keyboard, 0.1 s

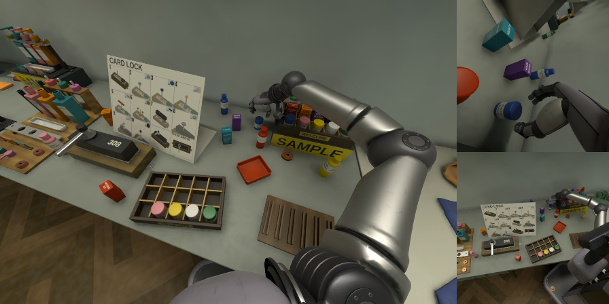R 133 409 531, 16 95 25, -84 0 55, 48, tips 12 9 104, 20 69 105, 5 69 106, -8 34 55. Base. Head -13 52. Camera 492, 0 78 62, 100 0 0

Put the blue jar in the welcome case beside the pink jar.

> f7
